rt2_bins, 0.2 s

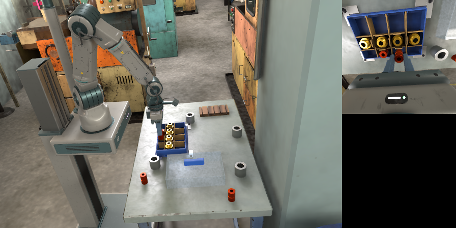R 374 -61 84, 0 0 -100, 7 -100 0, 24. Base. Camera 598 -1079 796, -14 84 -52, 99 9 -11

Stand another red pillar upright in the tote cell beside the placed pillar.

0 128 128 120 128 128 128 212 128 128 128
